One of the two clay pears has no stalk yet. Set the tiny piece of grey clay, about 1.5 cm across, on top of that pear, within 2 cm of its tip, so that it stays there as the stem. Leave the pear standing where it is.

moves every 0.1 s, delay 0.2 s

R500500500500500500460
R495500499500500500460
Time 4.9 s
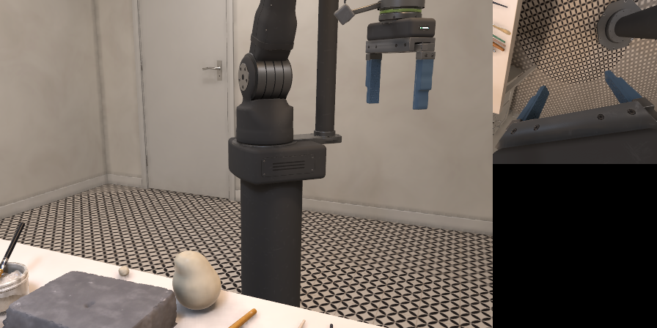C512 R556520439500600500466500594110

R488500497500500500460
R476501494
R464502490
R454504487500500500460
R451505487500500500460
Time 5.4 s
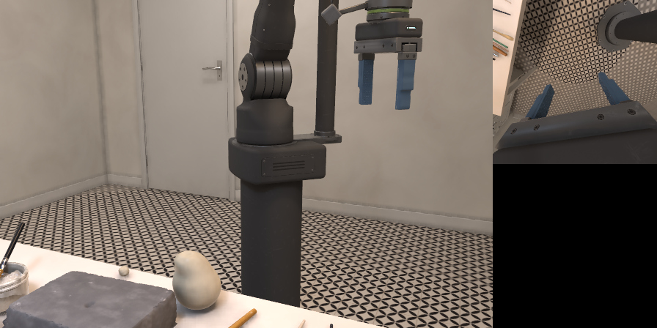C512 R547520436500600500466500594070

R448507486500500500476
R448508486
R449510486
R448511486
R449513486
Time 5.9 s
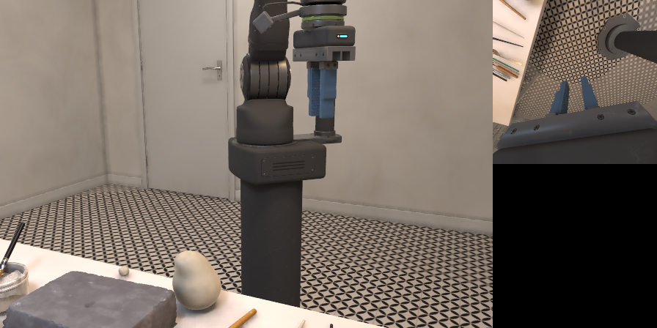C512 R520524429501600500466500594025

R450514487
R450517487
R450518486
R451520487
R452522487
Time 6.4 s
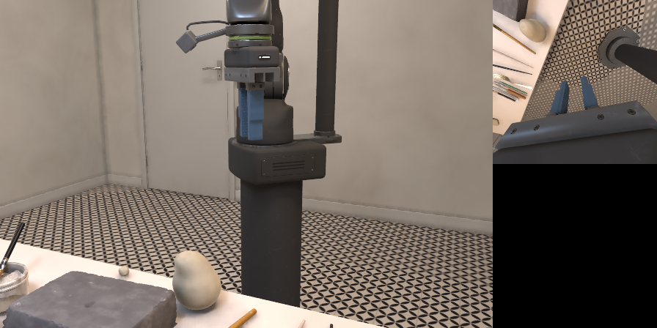C512 R493532422501600500466500594025

R453525487
R455527488
R456530489
R460532489
R463536490
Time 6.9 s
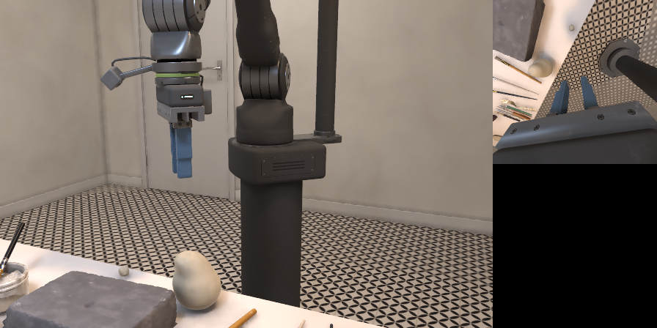C512 R468546416501600500466500594025

R469538492
R477537493
R486533496
R493525498
R497518499
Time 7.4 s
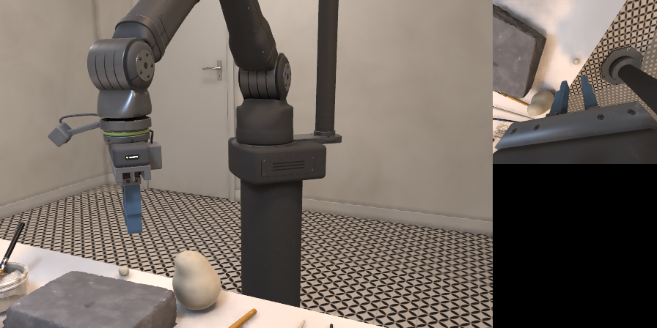C512 R453565411501600500466500594025

R499509500
R500504500
hold
hold
hold
R497502502
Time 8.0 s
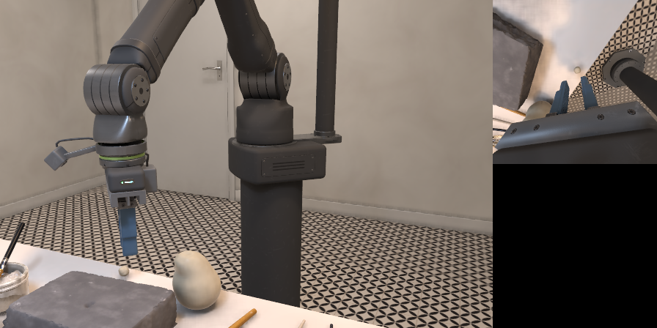C512 R453570411500600500466500594025

R494505503
R493512503
R495517501
R497518501
R499514501
R500510500
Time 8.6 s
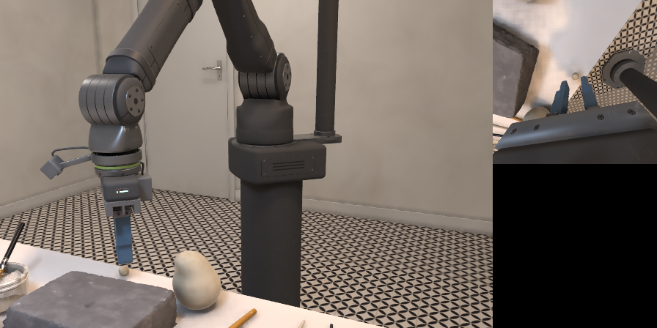C512 R450577412501600500466500594025

R500506500
R500503500
hold
R500500500500500500488
hold
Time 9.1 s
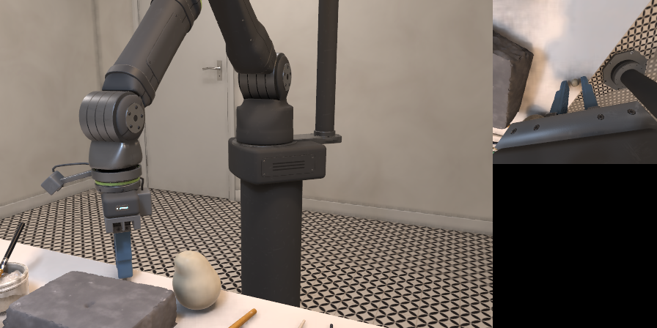C512 R450580412500600500466500594025

hold
hold
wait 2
R500494500
R501486499
R503475497
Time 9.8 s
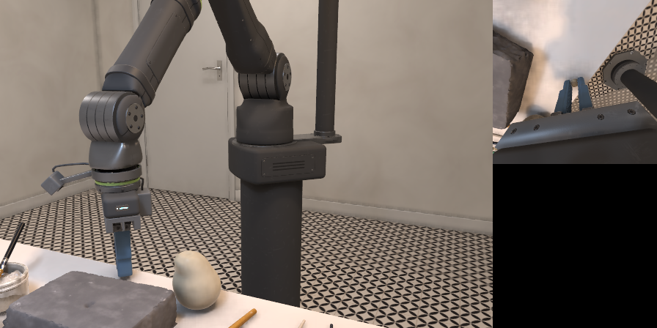C512 R450579412500600500466500594014

R506466495
R513459489
R520455482
R527460476
R532466472
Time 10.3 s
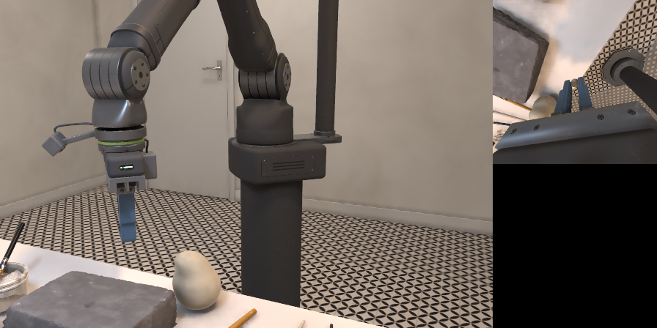C512 R455560408500600500466500594014

R535476469
R535485470
R532492472500500500500
R526498477
R517503485
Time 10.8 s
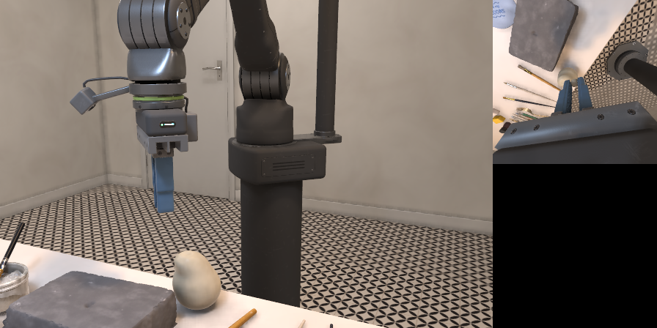C512 R473548392500600500466500594013

R509505492
R503504497
hold
hold
R500500500
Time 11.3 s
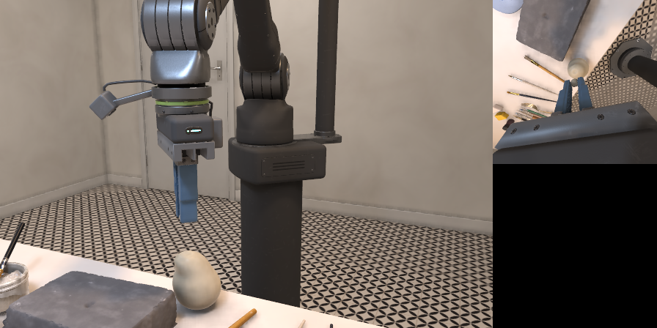C512 R478550388500600500466500594013

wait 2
R500504499
R500509499
R500513500
R500515500
R500515500
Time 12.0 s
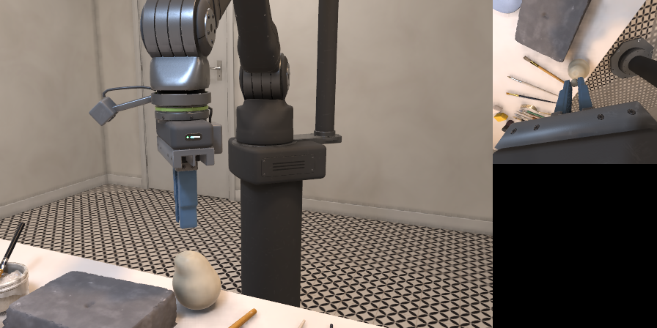C512 R478554388500600500466500594013

R500514500
R500510500
R500508500
R500506500
R500504500
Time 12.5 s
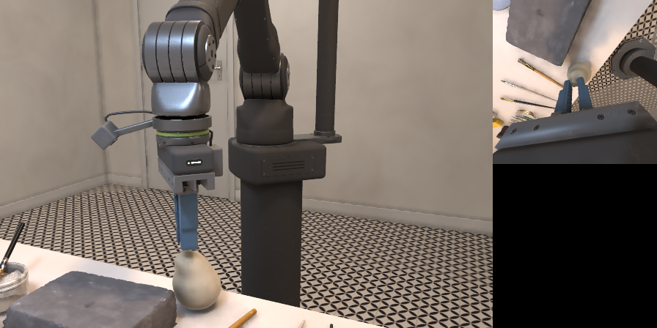C512 R478559388500600500466500594013

hold
hold
R500500500500500500537
hold
hold
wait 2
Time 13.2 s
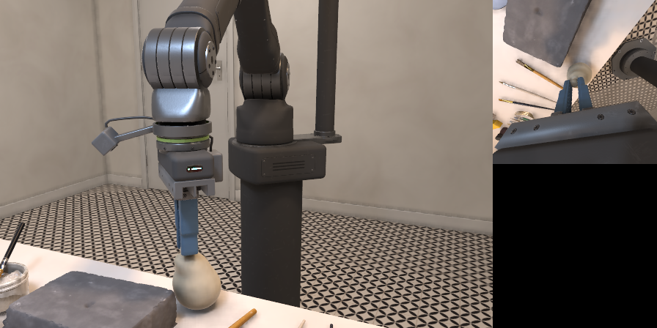C512 R478560388500600500466500594043

hold
hold
R500496500
R500490500
R500480501
R501473503
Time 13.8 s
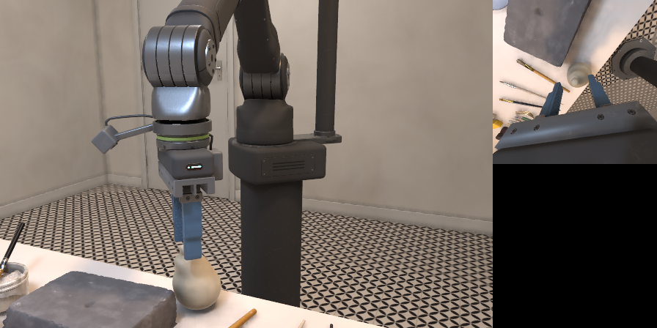C512 R478557388500600500466500594050

R501464505
R502461508
R502463510
R502470511
R502480509
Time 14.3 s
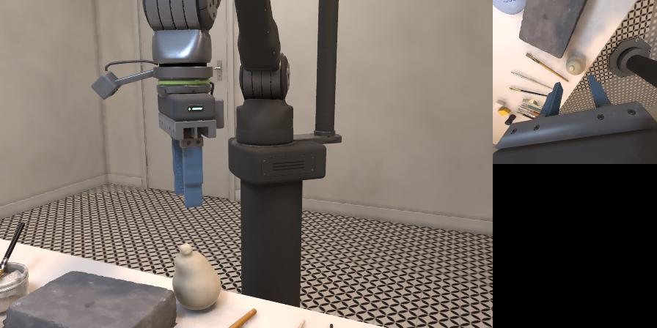C512 R478539391500600500466500594050

R501488506
R501495503
R500498501
hold
hold
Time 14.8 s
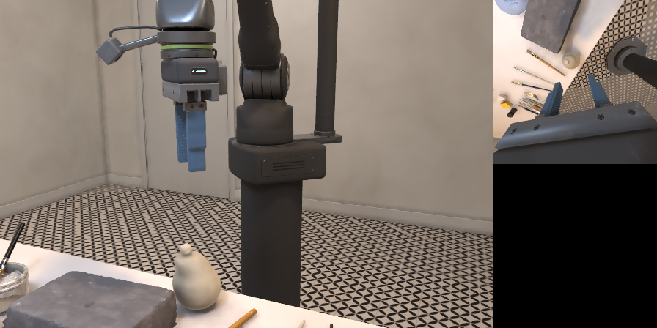C512 R479534394500600500466500594050

hold
hold
hold
hold
hold
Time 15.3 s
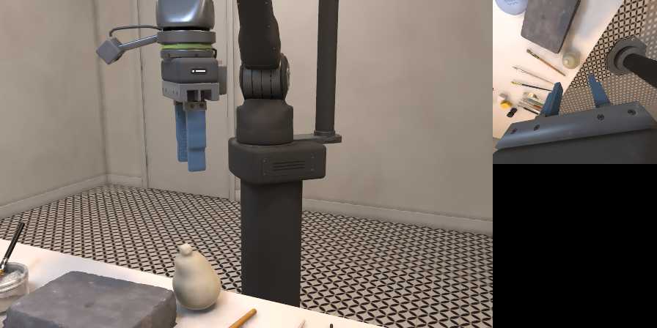C512 R479534394500600500466500594050

hold
hold
hold
hold
hold
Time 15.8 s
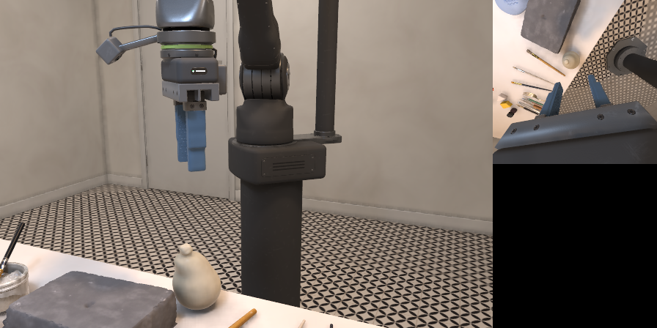C512 R479534394500600500466500594050

done
